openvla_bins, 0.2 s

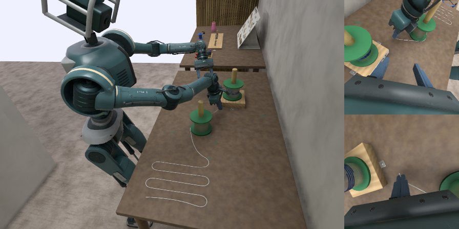R 275 -40 1162, 39 67 63, -36 74 -56, 0. L 204 -210 1228, 14 99 -7, -99 14 -3, 65. Base. Camera 765, -9 -78 -62

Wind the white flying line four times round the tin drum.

146 147 101 128 128 128 1 128 128 128 128 128 128 151 128 128 128
